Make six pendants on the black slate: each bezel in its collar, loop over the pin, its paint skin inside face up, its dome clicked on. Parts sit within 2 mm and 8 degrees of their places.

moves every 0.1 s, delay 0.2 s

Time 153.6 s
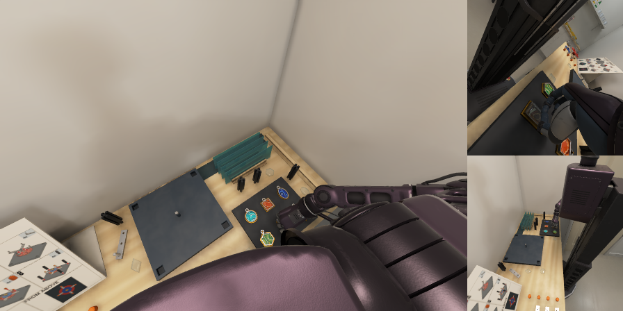C558 R545670283490598514418500443000t514534589i518542590m505537558r492533552l483533547e607578272

R501513501t505521485i504481484m500500498r500501498l500501498
R501515501m500500498
Rr500501498
Rm500501498l500501499
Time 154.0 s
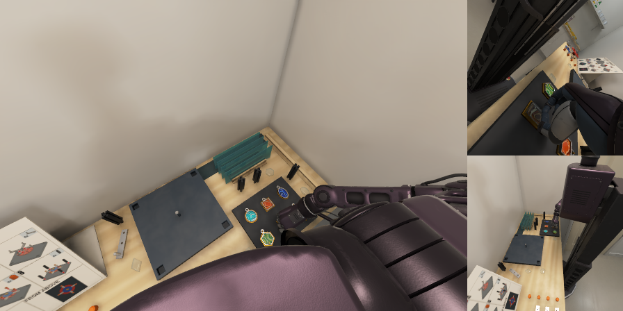C558 R545670284490598514418500443000t514534589i517542589m505537555r492533550l482534545e607579272

Ri504481486r500501499
hold
R502512500t505521487
R502503500t503515492i502487492m500499502r500500501l500500501
R501494501500501499500t502503499i500500499m500498506r500499503l501498503
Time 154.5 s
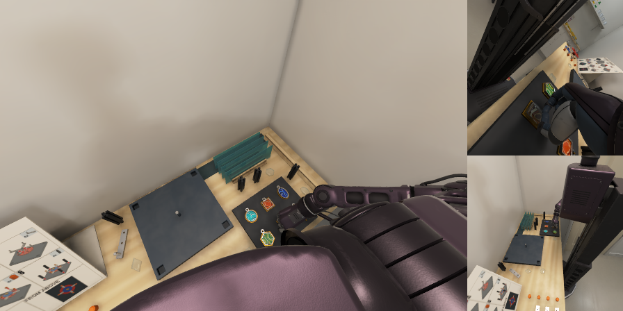C558 R546670284490598514418499443000t514534588i517542589m505538552r492535548l482535543e607579272

R498487503499508499500t501493502i499509502m500500507r500499507l501498506
R493481505499515499500t501492502i499510502m500500508
R489483505498520499500t500493502i498508502
R488487506498522499500i499504501
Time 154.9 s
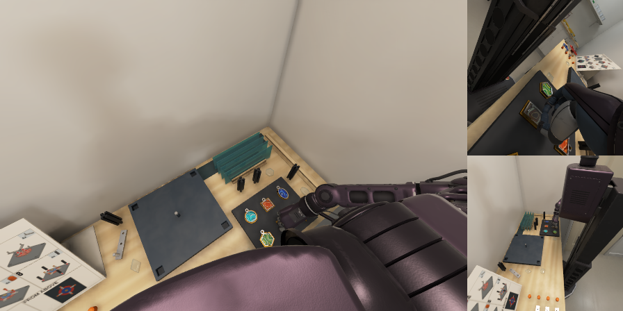C558 R545667284492599514414500449000t515532589i516546590m505537558r492534552l482533547e607576272

R491491505498518499500r500500501l500500501
R494493504498513500500
R496497502499507500500
hold
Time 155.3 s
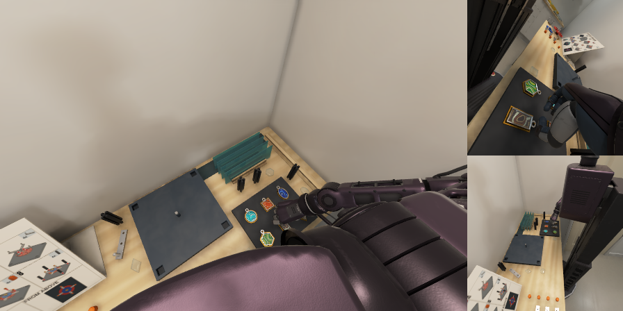C558 R542662286497599513404500471005t515527591i515552592m505537562r492534555l482533549e608571273

hold
hold
B498504497
B495513487
